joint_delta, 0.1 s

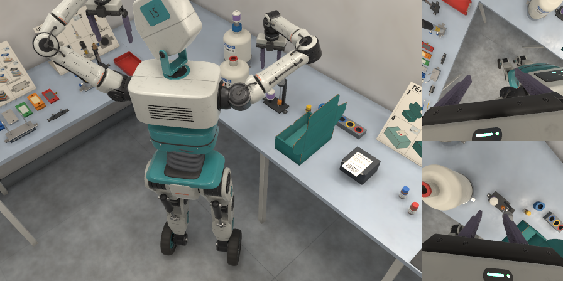R joints 123 52 -123 94 -71 82 -137, 484 -320 247, 1 0 -100, -14 -99 0, 62. L joints 16 136 33 103 -27 115 -144, 222 300 547, 0 0 -100, 0 -100 0, 128. Torso joints 392. Base. Camera -1013 -419 1413, 64 19 -75, 19 -98 -8

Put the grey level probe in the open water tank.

R503561500512476521477500 L500500500500499500499500 B500500500
